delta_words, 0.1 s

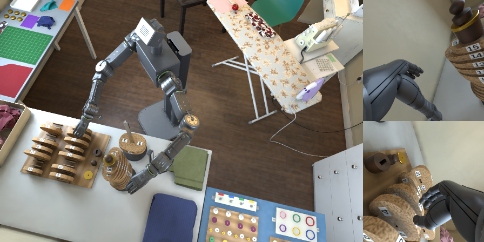R -544 1419 548, -51 86 -3, -14 -12 -98, 27, tips 13 19 104, 18 59 106, 3 59 105, -10 60 102, -24 61 91. L -124 1119 188, -18 98 -12, 81 21 54, 81, tips 13 10 103, 18 -89 104, 3 -90 105, -11 -90 102, -24 -88 86. Base. Camera 1569, 7 90 42, 100 -8 0

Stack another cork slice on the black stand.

R left 8 down 27 away 2 tipaway 0 open 1t500500500i500500500m500500500l500501500 L right 0 B500500500
